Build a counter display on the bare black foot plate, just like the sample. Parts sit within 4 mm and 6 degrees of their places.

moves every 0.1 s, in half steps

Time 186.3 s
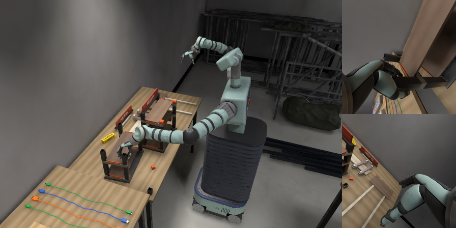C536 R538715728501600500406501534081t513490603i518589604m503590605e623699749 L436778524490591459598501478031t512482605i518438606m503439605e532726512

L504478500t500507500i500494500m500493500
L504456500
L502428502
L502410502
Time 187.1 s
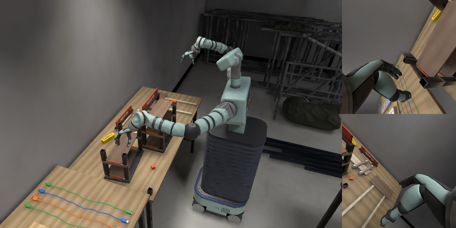C536 R539715728500600500406501534081t513490603i518589604m503590605e623699749 L436751524490591460598501478045t512489605i518432606m503432605e533716512

L502470500
hold
L502496500
hold
hold
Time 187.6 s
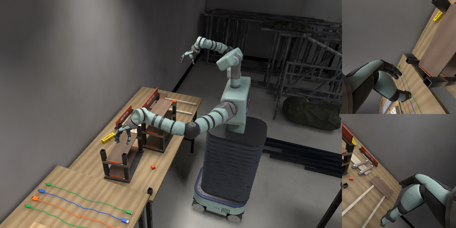C536 R538715728501600500406501534081t513490603i518589604m503590605e623699749 L436747524490591459598501478045t512489605i518432606m503432605e533715513

B502495494
B505487484
B509478473
B513470462
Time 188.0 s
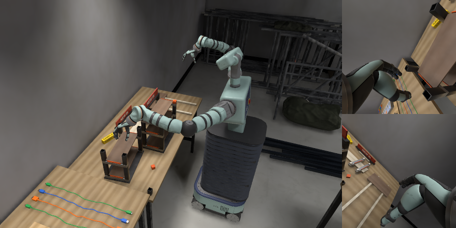C536 R542714732501600500407500537081t513490603i518589604m503590605e629700755 L433748532489591460597501475045t512489605i518432606m503432605e528715522

B515461452
B517454443
B520448436
B521443430
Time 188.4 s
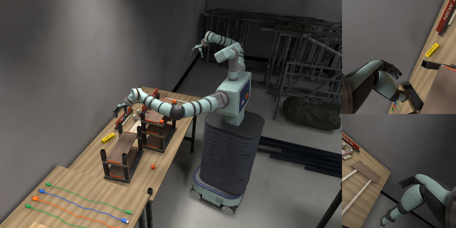C536 R565715769501600500415501553081t513490603i518589604m503590605e653700772 L421747592482591463591501458045t512489605i518432606m503432605e514715561

B522439426
B522437423
B522437422
B522437423
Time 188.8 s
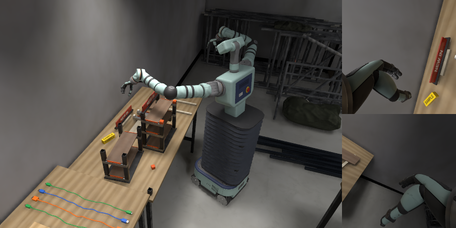C536 R598715803500600499428501569081t513490603i518589604m503590605e690699790 L422748658474591467580501441045t512489605i518432606m503432605e506715616

B522439426
B521443430
B519448436
B517455443
